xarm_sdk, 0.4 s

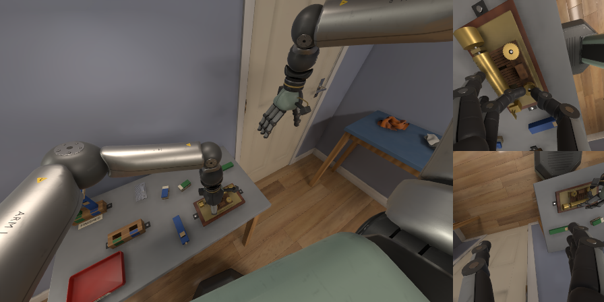R 502 -379 351, 0 0 -100, 0 100 0, 126, tips 0 -75 145, 23 74 147, 0 74 147, -23 74 147. L 419 -79 69, 0 1 -100, -96 29 0, 7, tips 0 13 143, 23 -78 145, 0 -12 145, -23 -78 145. Base. Camera 131 -30 695, 66 -23 -71, -34 -94 0
right.set_servo_cartesian([501.6, -379.4, 350.9, 179.9, -0.1, 180.0])
right.set_gripper_position(850)
right.move_thumb(0.0, -75.3, 145.1)
right.move_index(23.0, 73.6, 146.7)
right.move_middle(0.0, 73.6, 146.7)
right.move_ring(-23.0, 73.6, 146.7)
left.set_servo_cartesian([419.3, -79.3, 68.7, 179.9, 0.3, -106.9])
left.set_gripper_position(47)
left.move_thumb(0.0, 12.7, 143.5)
left.move_index(23.0, -77.8, 144.9)
left.move_middle(0.0, -12.0, 145.1)
left.move_ring(-23.0, -77.8, 144.9)
base.move(0.0, 0.0, 0.0)

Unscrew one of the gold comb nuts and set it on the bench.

right.set_servo_cartesian([501.8, -379.4, 350.5, 179.9, -0.1, 180.0])
left.set_servo_cartesian([418.7, -78.1, 67.9, 179.8, 0.3, -132.7])
left.set_gripper_position(165)
left.move_thumb(0.0, 22.5, 145.0)
left.move_index(23.0, -99.3, 132.3)
left.move_middle(0.0, -20.8, 146.9)
left.move_ring(-23.0, -99.3, 132.3)
base.move(0.1, -0.2, 0.0)
